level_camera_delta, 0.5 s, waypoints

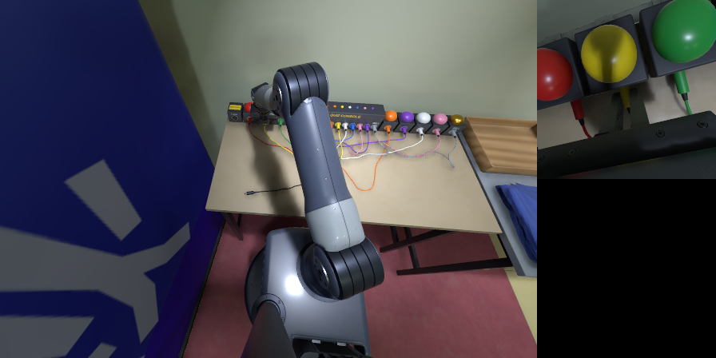R -15 690 674, 2 93 35, 100 1 -8, 12. Base. Head 5 62. Camera 729, 0 88 47, 100 0 0

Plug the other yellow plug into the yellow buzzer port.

R500498500500499500515 B500500500
